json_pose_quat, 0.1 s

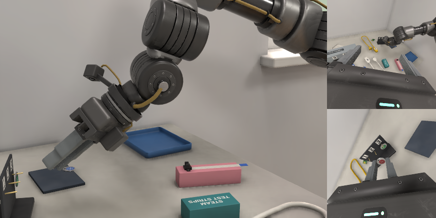R 678 -398 92, 62 -46 -64, -77 -49 -40, 24. L 487 -6 359, 53 -77 -34, -83 -56 -1, 110. Base. Camera 1040 210 364, -68 -69 -26, -71 70 0
{"right": {"position": [0.678, -0.398, 0.092], "rotation": [0.018, 0.751, -0.505, 0.425], "gripper": 0.024}, "left": {"position": [0.487, -0.006, 0.359], "rotation": [0.263, 0.724, -0.385, 0.509], "gripper": 0.110}, "base": [0.000, 0.000, 0.000]}

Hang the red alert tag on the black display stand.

{"right": {"position": [0.689, -0.386, 0.091], "rotation": [0.021, 0.756, -0.445, 0.480], "gripper": 0.018}, "left": {"position": [0.487, -0.005, 0.359]}}
